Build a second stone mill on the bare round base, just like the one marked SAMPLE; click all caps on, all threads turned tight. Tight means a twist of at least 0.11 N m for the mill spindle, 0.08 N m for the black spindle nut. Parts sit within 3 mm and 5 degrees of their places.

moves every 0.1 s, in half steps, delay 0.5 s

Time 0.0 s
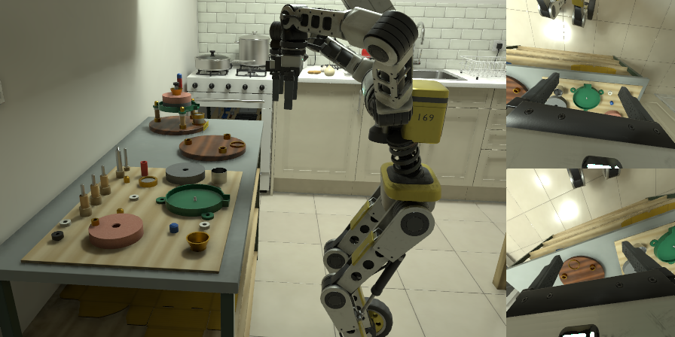C521 R520581618500600500481500402110e558536678 L524567531500600500481500402110e567519474

hold
R500494500 L500494500
R500482500e500482500 L500482500e500482500
R500464500e500464500 L500464500e500464500
R500454500e500456500 L500454500e500456500
R500450500e502456499 L500450500e501456502
R500454500e500458500 L500454500e501458502
R500462500e500460500 L500462500e500460500
R500474500e499464503 L500474500e499464496
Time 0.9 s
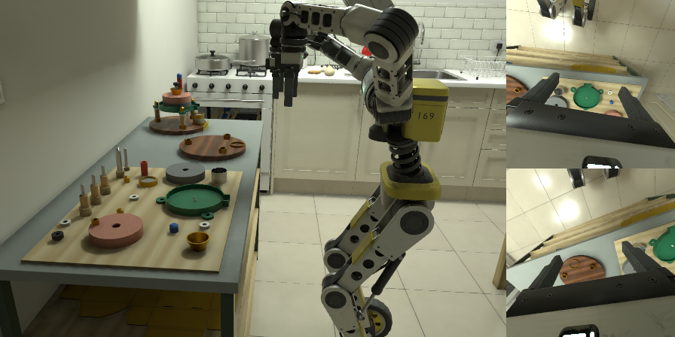C521 R520576618500600500482500402110e558532678 L524562531500600500481500402110e567515474

hold
hold
hold
hold
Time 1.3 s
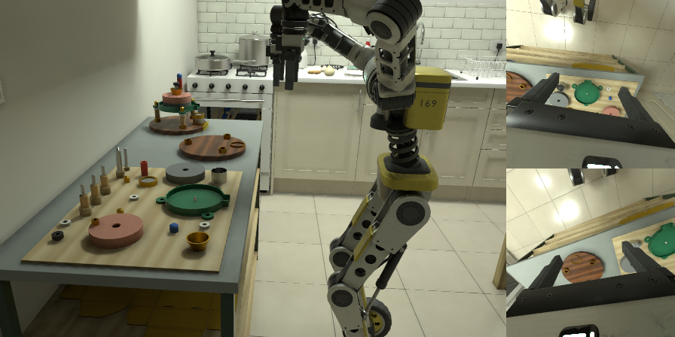C521 R520567618500600500482500402110e558523678 L524552531500600500481500402110e567505474

hold
hold
B500500505
B500500512
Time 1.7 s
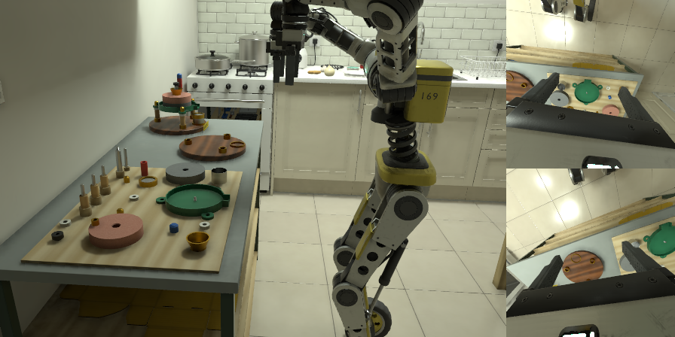C521 R520565618500600500481500402110e558520678 L524551531500600500482500402110e567503474

B500500520
B500500528
B500500535
R499500498 L501500497 B500500542
B500500549
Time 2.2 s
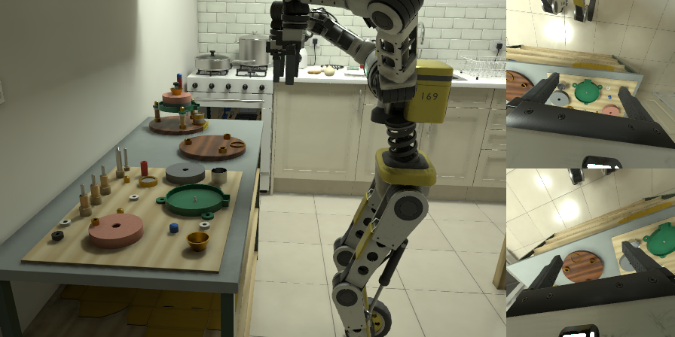C521 R520565617500600500482500402110e558520678 L524551531500600500482500402110e568503474

B500500556
B500500561
B500500566
B500500570
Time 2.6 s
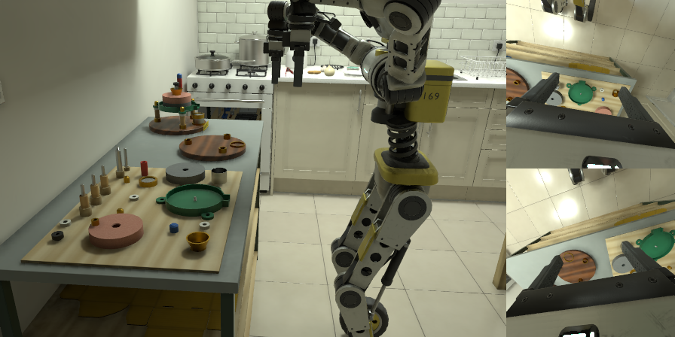C521 R517565610500600500490500401110e550520673 L528551524500600500490500401110e576503470

B500500574
B500500578
B500500581
R501498497 B500500582
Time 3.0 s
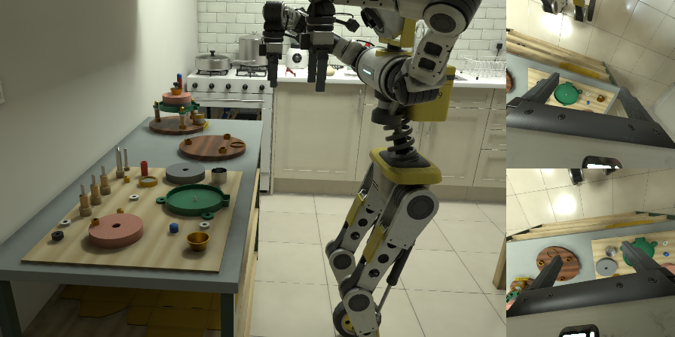C521 R513565591500600500509500400110e531520657 L540551508500600500509500400110e601503465

B500500582
R500500500 B500500582
B500500582
B500500581
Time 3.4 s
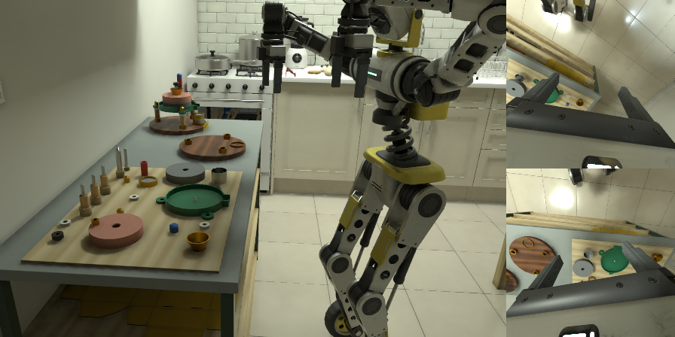C521 R512565570500600500529500404110e518520642 L555551495500600500529500404110e620503464

B500500578
B500500575
B500500571
B500500567
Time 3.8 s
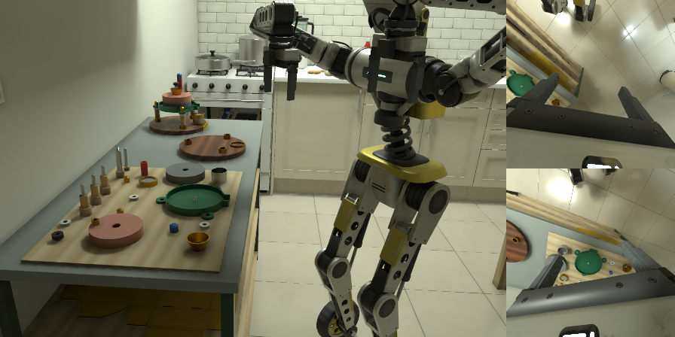C521 R518565542500600500554500416110e503520609 L581551482500600500554500416110e655503472

B500500562
B500500556
B500500550
B500500544
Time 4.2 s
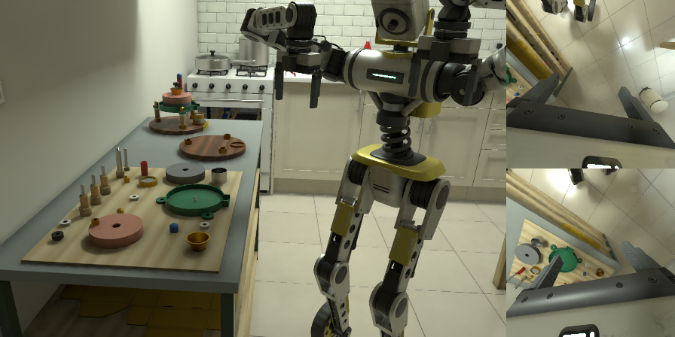C521 R528565524500600500571500429110e500520589 L602551478500600500571500429110e673503482

R498500501 B500500537
B500500529
B500500521
R499500503 L498500501 B500500514
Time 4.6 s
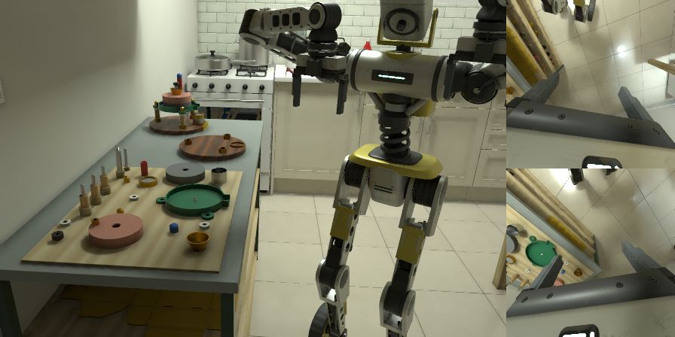C521 R540565508500600500583500444110e500520567 L621551478500600500583500444110e691503495

hold
B504500501
B513500500
L499500496 B523500500
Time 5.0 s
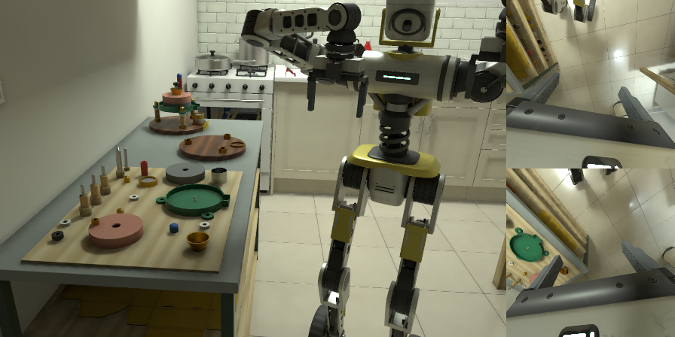C521 R549565500500600500589500455110e502520553 L633551479500600500589500455110e701503506

B532500500
B541500501
B548500501
B555500501
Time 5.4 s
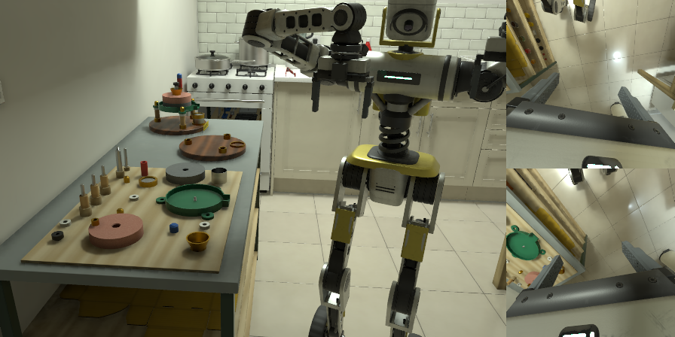C521 R550565499500600500590500456110e502520551 L635551480500600500590500456110e701503506

B560500501
B564500501
B566500501
B568500501
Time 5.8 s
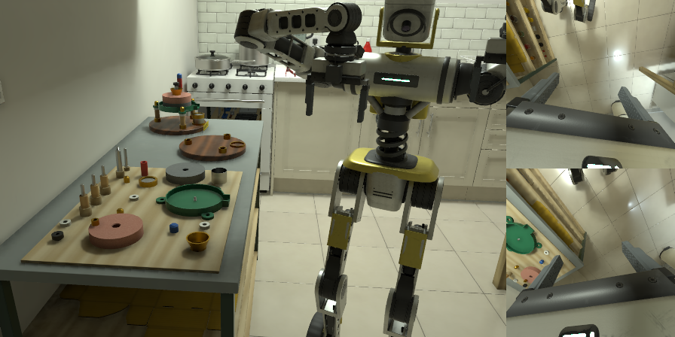C521 R544565487500600500590500456110e496520540 L629551468500600500590500456110e695503494

B568500501
B566500501
B563500501
B558500501
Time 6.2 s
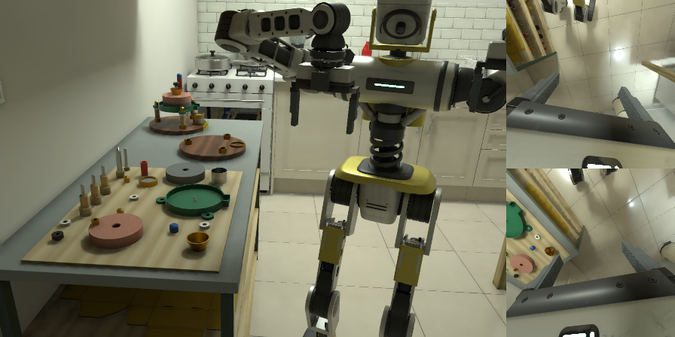C521 R533565464500600500590500456110e485520516 L618551444500600500590500456110e684503472

B553500501
B546500501
B538500501
B530500501
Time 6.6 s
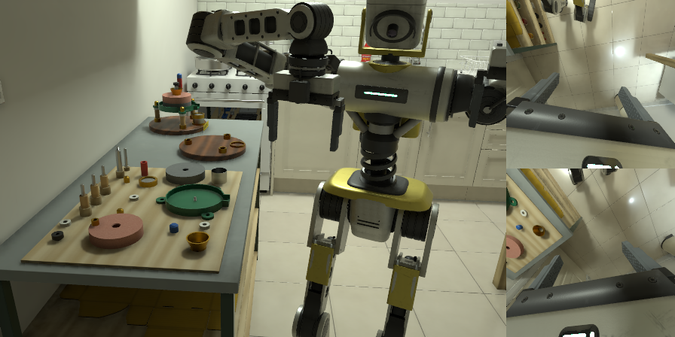C521 R520565436500600500590500457110e472520489 L605551418500600500590500457110e672503445

B521500500
B511500500
B502500497
B499500488
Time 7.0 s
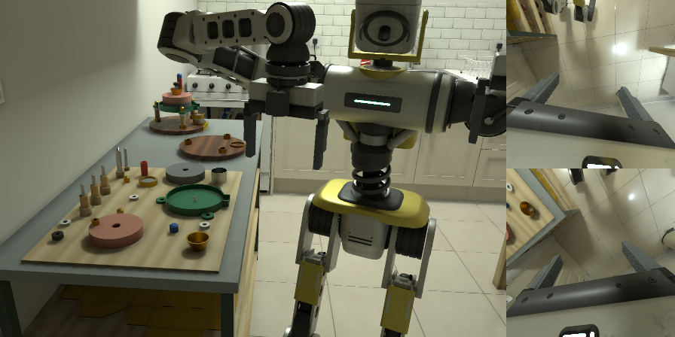C521 R510565415500600500590500457110e462520467 L595551396500600500590500457110e662503424

B499500476
R497500499 L496500500 B500500463
R496500500 B501500452
L498500501 B501501442
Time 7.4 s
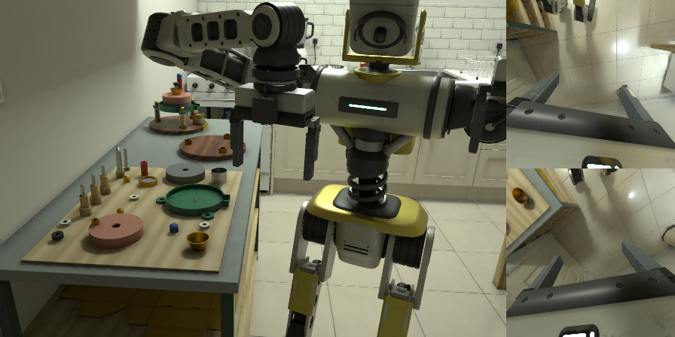C521 R506565406500600500590500457110e458520458 L591551387500600500590500457110e657503415

B501501434
B500500429
B500499426
B500500425
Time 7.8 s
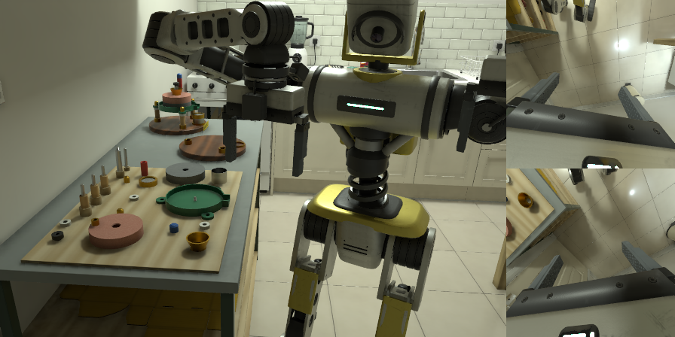C521 R502565411500600500587500451110e456520466 L585551387500600500587500451110e653503410

B500500425
B500500429
B500500435
B500500443
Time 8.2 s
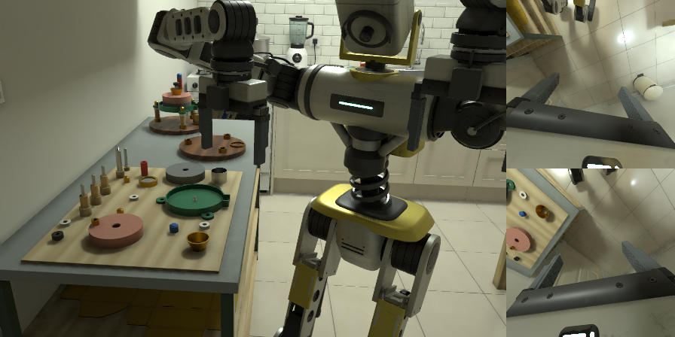C521 R486565427500600500574500433110e455520495 L562551385500600500574500433110e631503391

B500500452
B500500463
B500500475
B500500488
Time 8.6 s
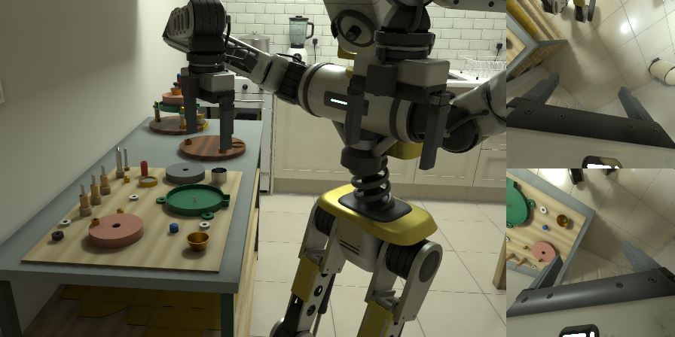C521 R475565447500600500558500418110e459521519 L540551389500600500558500418110e609503380

R501500497 L502500499
hold
hold
L500500500
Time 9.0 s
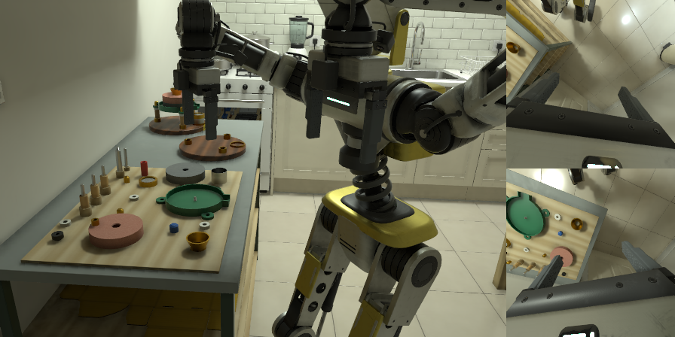C521 R471565460500600500546500411110e464521532 L527551394500600500546500411110e596503376

hold
hold
hold
L501500497
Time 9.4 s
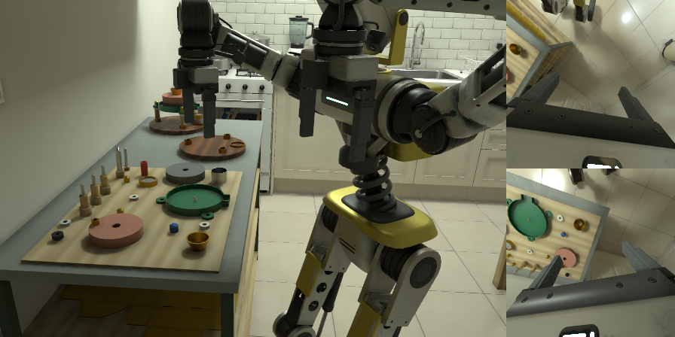C521 R471565461500600500545500411110e464520532 L526551394500600500545500411110e595503376

L502500495
L504498490499502503500e511502500
L507498484500504504500e518504502
L512498480500506504500e522506502
L512498476500506504500e524508501
L515498473498508505500e529512502
L518498469498510507500e533514502
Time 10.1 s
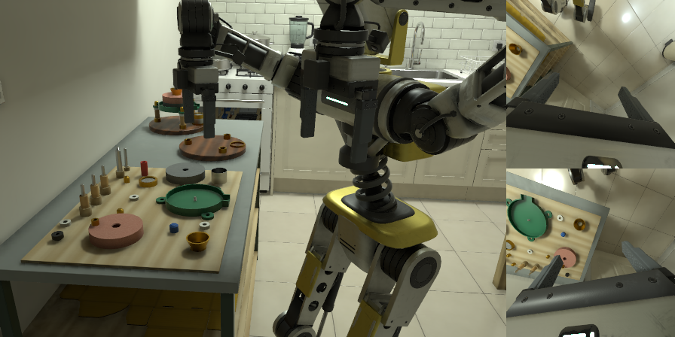C521 R471565461500600500545500411110e464520532 L527551394500600500545500411110e596503375

L522500468498512507500e537518501
L523502465498514507500e536522499
L522506463499516509500e538526498
L523508465499518509500e539528500
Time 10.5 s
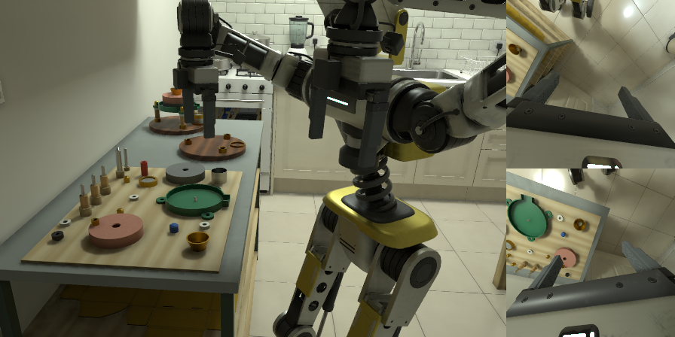C521 R471565461500600500545500411110e464520532 L529551389496600500541501409110e601505375

L524510467499520509500e538534498
L524514467500522511500e535538497
L520518469500526511500e535542495
L518522474500530511500e528546493
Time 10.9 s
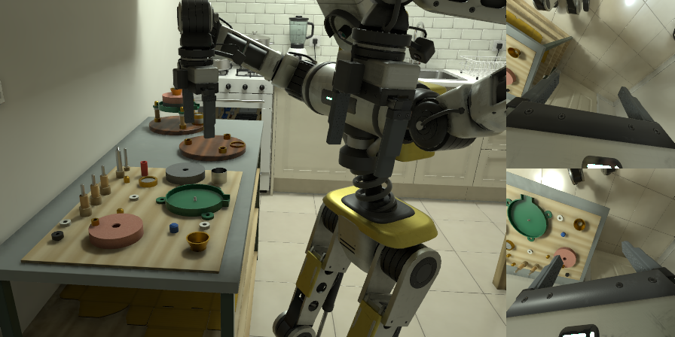C521 R471565461500600500545500411110e464521532 L534551381490600500531503405110e608509375

L513526478498532512500e525550492
L508528482498536512500e518548491
L503530486496540512500e510552487
L496532491496542512500e505554485
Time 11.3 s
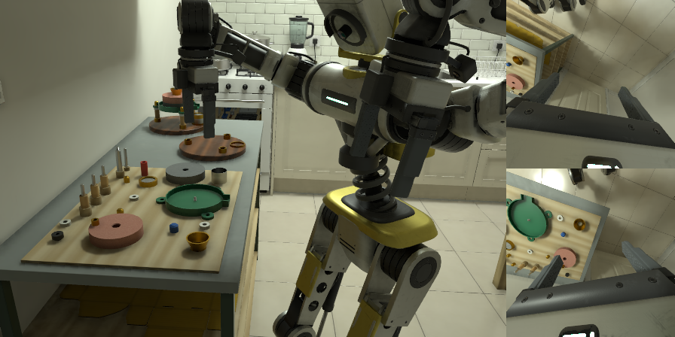C521 R471565461500600500545500411110e464520532 L539554373481598503512505401110e619519374

L488534496494546511500e497554482
L483532500492550512500e488550481
L476530505490552513500e484546481
L471528509487554511500e479542478
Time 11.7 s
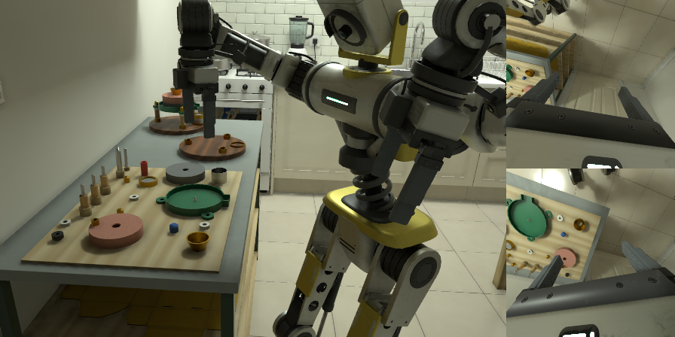C521 R471565461500600500545500411110e464520532 L541559369475596508489505401110e622528373

L467526513485556512500e469536476
L464524517485558510500e466528479
L462520519482558509500e461520479
L462516519480558508500e460518479
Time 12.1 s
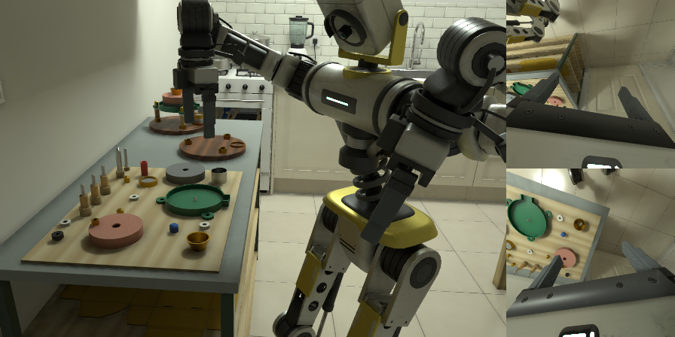C521 R471565461500600500545500411110e464521532 L537567369469594514450496414110e621542368

L462510519478558509500e456514481
Re500498500 L463508521475558508500e459500484
Re502500499 L465506520474556506500e461490488
L464502518470560505500e456486487
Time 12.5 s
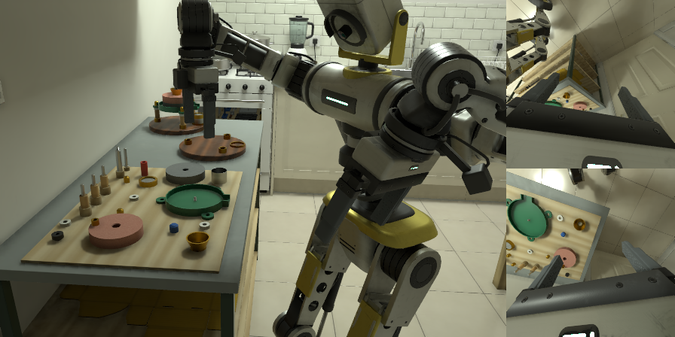C521 R471565461500600500545500411110e464520532 L530572372468593517422484440110e616547364

L466500518467562504500e455478490
L473500513470554501500e463474493
L478498509472546500500e468474495
L481496505472542500500e469476497
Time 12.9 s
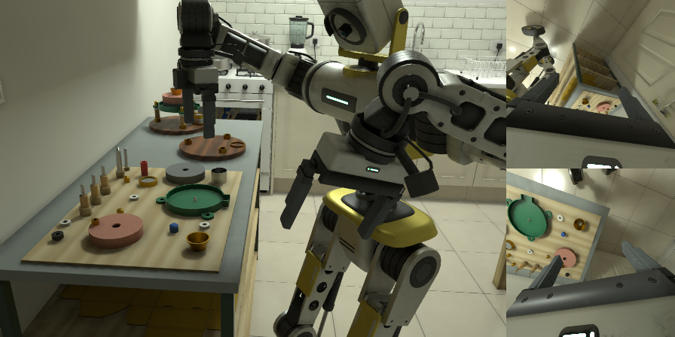C521 R471565461500600500545500411110e464520532 L522574377469594515405472484110e605550360

L484494504473540498500e476472499
L487494501475536497500e479468502
L488494498477532496500e484470502
L491494495479528495500e482476503
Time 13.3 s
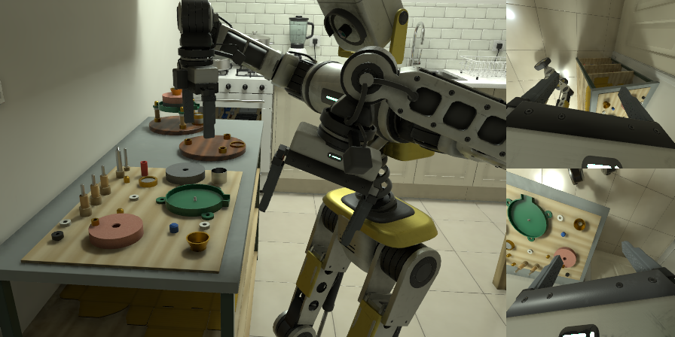C521 R471565461500600500545500411110e464520532 L516574380472596505409472531110e597544358

L493492494479526495500e488476503
L496494495481522497500e491474506
L496494495486518497500
L498494494488514496500
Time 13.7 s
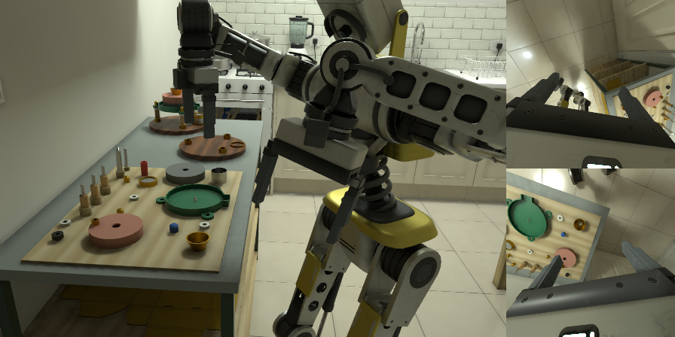C521 R471565461500600500545500411110e464520532 L513573380474596494422483560110e592538358

L499496496490510497500e495486504
L499498498493508498500
L499498498
hold
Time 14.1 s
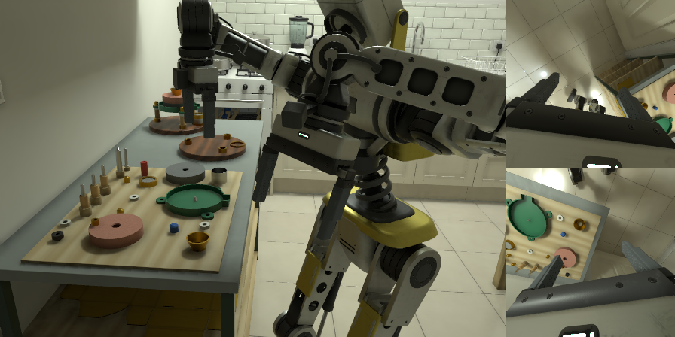C521 R471565461500600500545500411110e464520532 L511572379475596485432493573110e590534359

hold
hold
R496508517500512500500
R493520537501526497500
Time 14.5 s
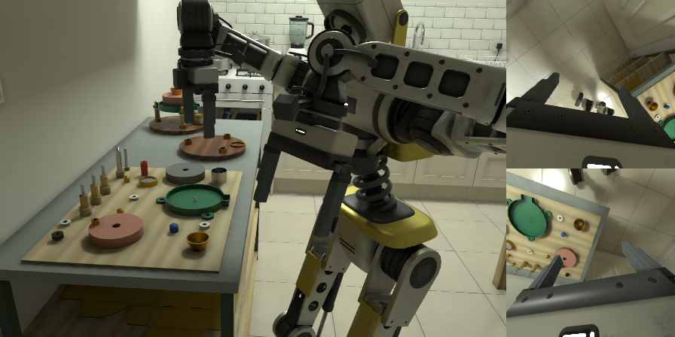C521 R471565461500600500545500411110e464520532 L511571378476595481437500578110e589532359

R490532562500544496500
R487542581502556495500
R486546589502562493500
R488546589500564494500
R490546588500564494500
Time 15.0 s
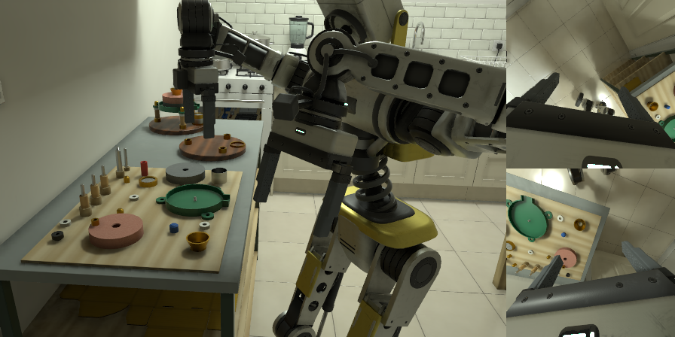C521 R470566462500600500542500409110e464520534 L511571378476595481437499578110e589532359

R491546587500564494500e533536594
R494546588500562494500e543534593
R494546588499562496500e551544592
R496546588498564494500
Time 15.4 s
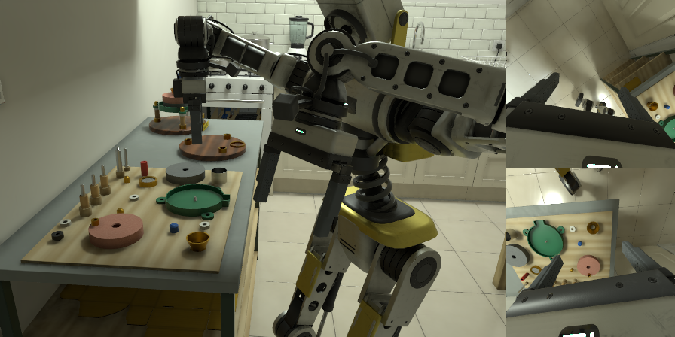C521 R468574478504600500504500400110e465526550 L511571378476595481437499578110e589532359

R499546589498564494460
R499546589497562497460
R501546590497562497460
R503546589497562497487
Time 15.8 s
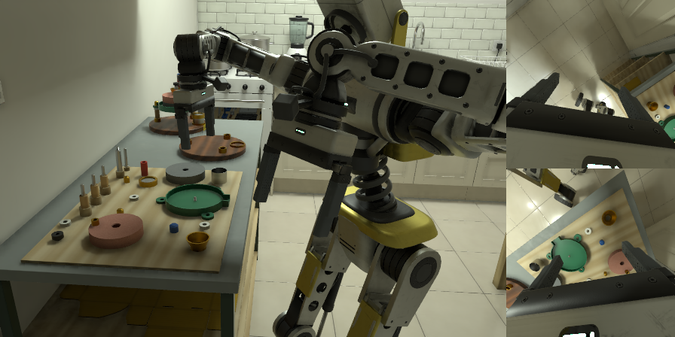C521 R466586500508600495452500413110e475537576 L511571378476595481437499578110e589532359

R504546591495564498500
R506546590495564498500
R508546591496562500500e614550526
R511546593496562500500e615550515
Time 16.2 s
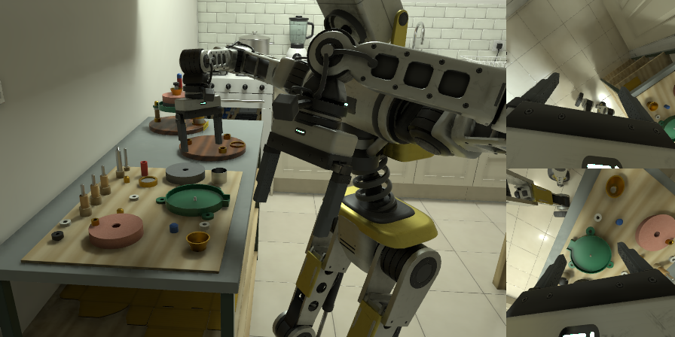C521 R466595517507599489420499440080e488547590 L511571378476595481437499578110e589532359

R513546592496564500500
R516546595496564501500
R519546596496562501500e607528488 L500500500
R520546593496560501500e596526481
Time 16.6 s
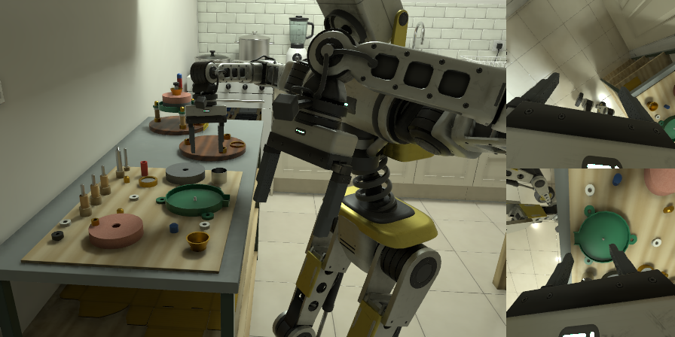C521 R467605537503598482401500485067e512558601 L511571378476595481437499578110e589532359

R519548585497556503500e581510481
R516544567497544503500e556486489
R512536547499530503500e531474496
R506526526501518502500e513476501
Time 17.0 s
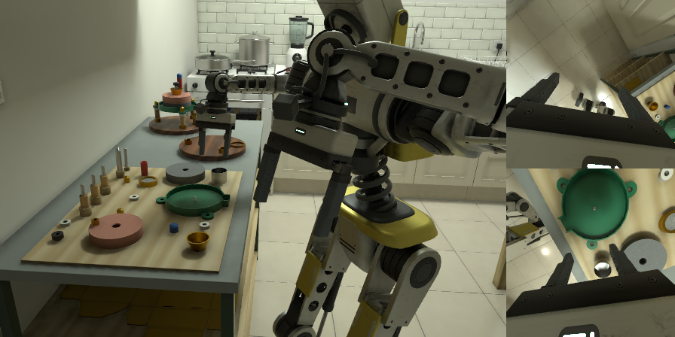C521 R470615557493598480405500533067e537567603 L511571378476595481437499578110e589531359

R502516510e505484502
R501506502500502500500e499490503
R500502500
hold
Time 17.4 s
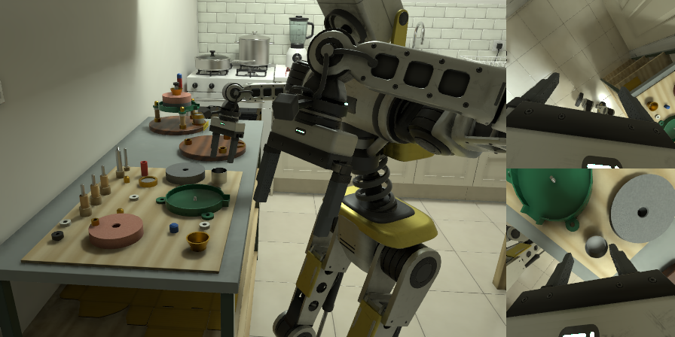C521 R474626576482597481428500570067e555567599 L511571378476595481437499578110e589531359

hold
R490504491e483488507
R483510483e468478513
R480522482500498500500e468484513 L500500500499500498500
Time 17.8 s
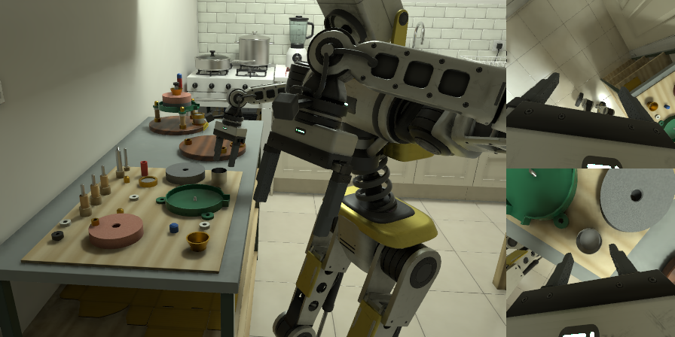C521 R475629579481597483432500574067e556565599 L511571378476595481437499578110e589532359

R483530485e472502507 L500500500
R491532493
R497530499
R502522499
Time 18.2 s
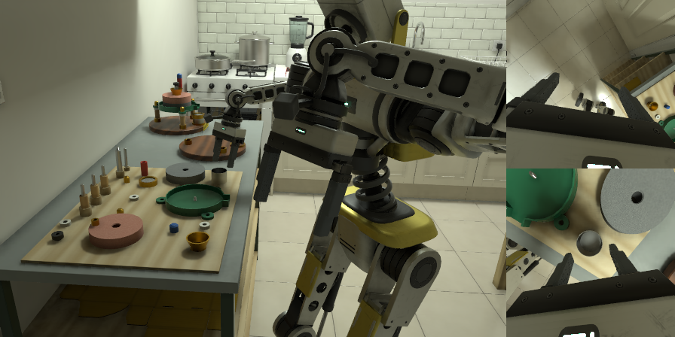C521 R473630577481597483432500574067e552563601 L511571378476595481437499578110e589531359

R500512500
hold
hold
R500500500500500500460
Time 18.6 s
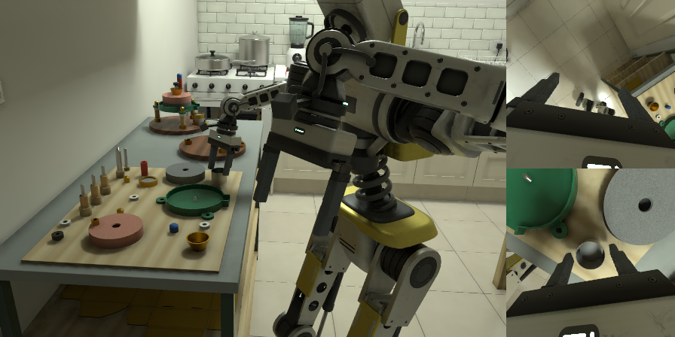C521 R471636575481597482432500573067e548563602 L511571378476595481437500578110e589531359

R500500500500500500460
R500500500500500500460
R500500500500500500490
R500500500500500500490
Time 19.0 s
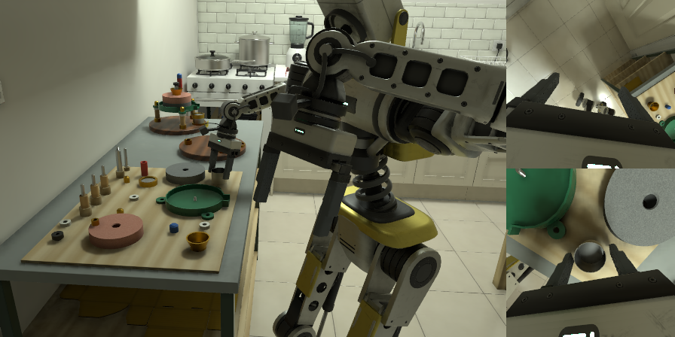C521 R471638575481597482432500573067e548563602 L511571378476595481437500578110e589531359

R500500500500500500490
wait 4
R501486502500502500500
R502470510500508500500
R508462538500522500500
R514462568500540500500e538472493
R519470591500554500500e535448495
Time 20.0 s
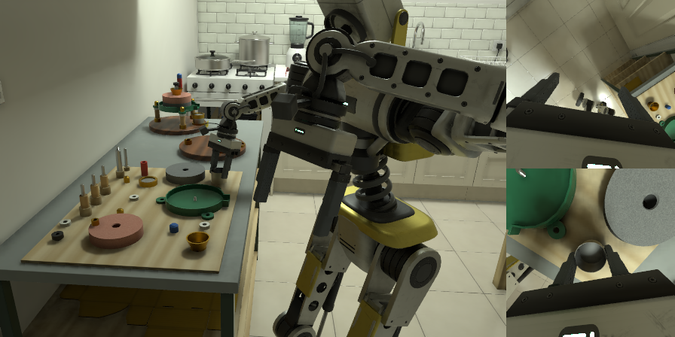C521 R471638575481597483432500573051e548563602 L511571378476595481437500578110e589531359

R520480606500562500500e528442495
R523486612500566500500e519436495
R523490613500568500500e513448495
R523492613500566500500
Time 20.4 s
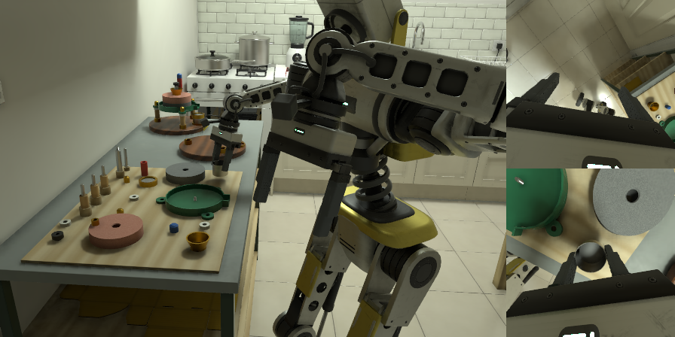C521 R472632581479597485441500581051e551562601 L511571378476595481437500578110e589531359

R525492613502566499500
R527492612502566499500
R527496612502566499500
R526498610502566499500e487508505
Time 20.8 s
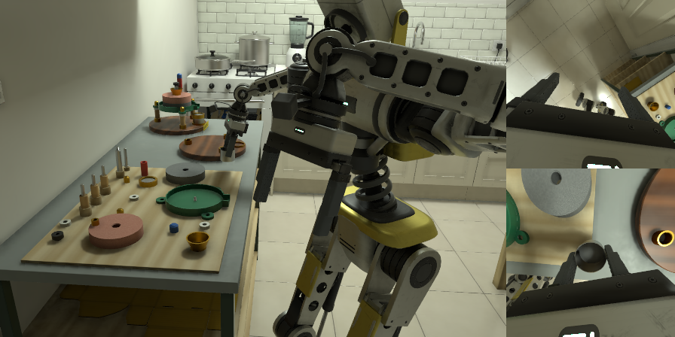C521 R477628604475597496485500599051e557550600 L511571378476595481437500578110e589531359

R524500604502562499500
R520504584500550500500
R516508562500538500500
R508512538502522499500
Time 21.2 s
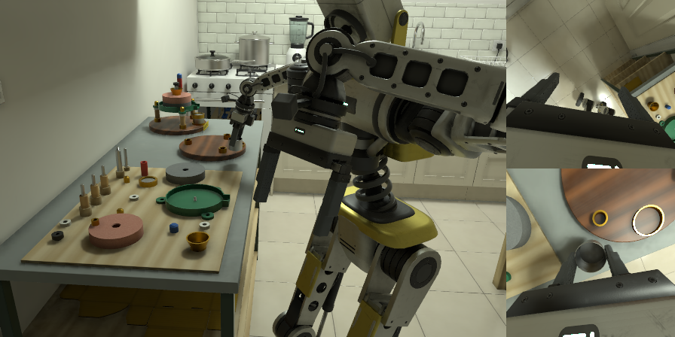C521 R483626631477597510540500591051e558546600 L511571378476595481437500578110e589531359

R503512518502510499500
hold
hold
hold
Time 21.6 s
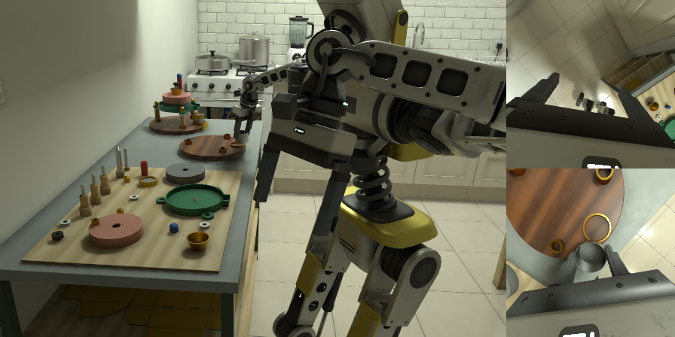C521 R488627650482597518572501569051e553548602 L511571378476595481437500578110e589531359

R491500510
R480502521
R473508524500500500500
R475512523
R482514516
